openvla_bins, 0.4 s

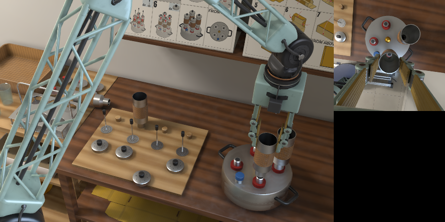R 292 85 1228, 2 71 70, 94 22 -26, 55. Camera 1145, 0 -76 -64

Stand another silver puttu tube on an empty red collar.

128 129 128 128 128 128 61
